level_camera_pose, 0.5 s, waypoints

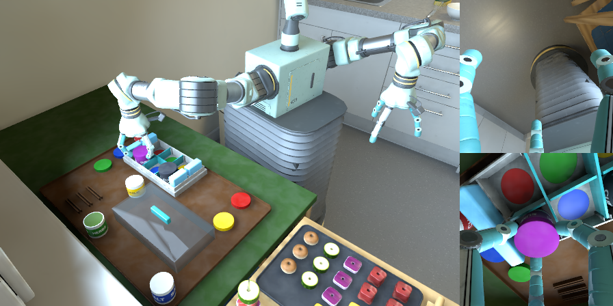R -314 703 879, 0 100 3, -16 2 -99, 53, tips 0 -35 146, 31 18 146, -30 17 146. L 472 601 843, 0 100 0, -77 0 -64, 142, tips 0 82 147, 71 -41 147, -71 -41 147. Base. Camera 1547, -1 63 77, 100 2 0
R421676470500600503484502401053t500500500i500500500m500500500 L618650461500600500423500436142t500500500i500500500m500500500 B500500500

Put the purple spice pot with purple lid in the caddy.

R421677469501600502484502401038t500511497i488492496m511492496
